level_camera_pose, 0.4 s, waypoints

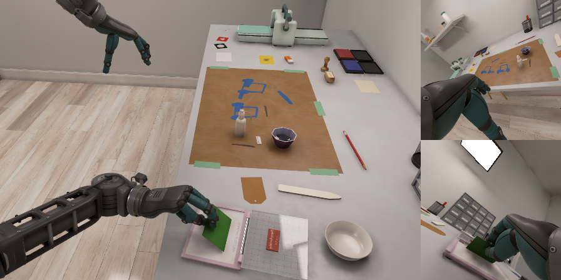R 8 545 444, 79 56 -24, 53 -83 -18, 0, tips 15 40 124, 24 54 126, 6 55 125, -10 43 56. L -222 389 852, 0 100 0, -86 0 -52, 96, tips 15 12 123, 21 -106 124, 4 -106 125, -13 -107 122. Base. Camera 1336, 1 60 80, 100 -2 0
R502636361579556476553417482000t500500500i500500500m500500500r500500500 L445597463500600500414500448096t500500500i500500500m500500500r500500500 B500500500

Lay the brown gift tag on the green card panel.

R502636361579556476553417482016t500492501i500508500m500508500r500498506
